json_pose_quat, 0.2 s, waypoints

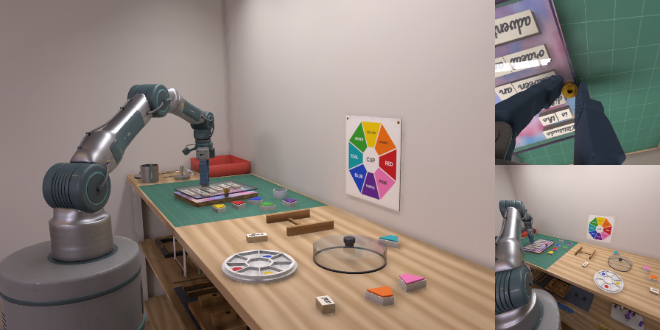R 583 502 50, 4 10 -99, 47 87 11, 25. Base. Camera -107 -1209 414, 45 88 -16, 88 -46 -3
{"arm": {"position": [0.583, 0.502, 0.050], "rotation": [0.009, 0.245, 0.968, 0.053], "gripper": 0.025}, "base": [0.000, 0.000, 0.000]}

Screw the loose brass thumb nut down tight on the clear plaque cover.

{"arm": {"position": [0.587, 0.497, 0.049], "rotation": [0.023, 0.499, 0.865, 0.048], "gripper": 0.016}}
